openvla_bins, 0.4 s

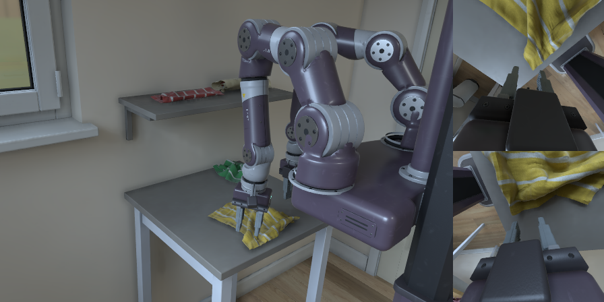R 216 150 1226, -1 95 31, -65 -25 72, 41. L 60 210 1043, -9 92 39, 95 19 -24, 41. Base. Camera 1407, 5 -94 -35

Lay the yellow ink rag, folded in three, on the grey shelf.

119 125 132 129 132 131 110 123 122 140 121 144 128 111 128 128 128
